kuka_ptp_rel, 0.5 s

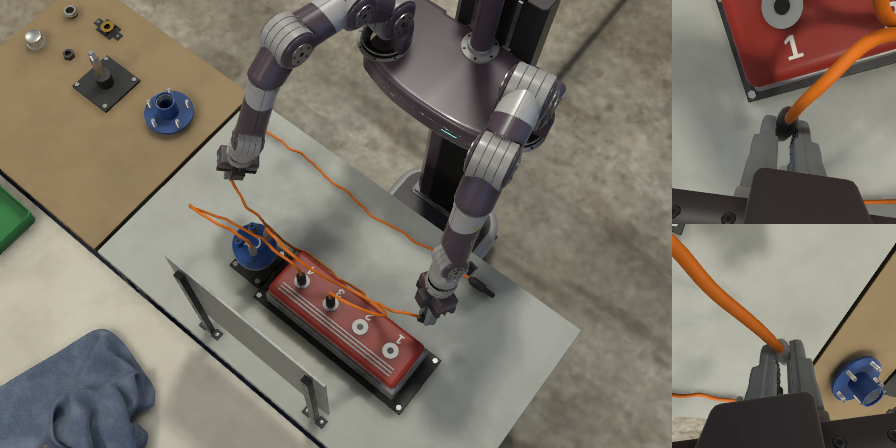R joints 10 44 29 84 -53 22 -1, 486 -329 173, 10 -32 -94, 65 -70 30, 11. L joints 11 31 49 84 -45 1 7, 470 270 161, 27 6 -96, -44 -88 -18, 15. Torso joints 892. Base. Camera 989 453 1852, -31 -27 -91, -64 77 -1

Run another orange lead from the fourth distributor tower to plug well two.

R: PTP_REL {A1 -0.02, A2 -6.12, A3 -0.46, A4 8.99, A5 11.19, A6 -17.93, A7 1.67}
R: GRIP(1.0)
L: PTP_REL {A1 -0.48, A2 -6.40, A3 5.48, A4 5.69, A5 6.48, A6 -19.66, A7 4.82}
L: GRIP(0.1)
SET_torso({t1 -4.0})
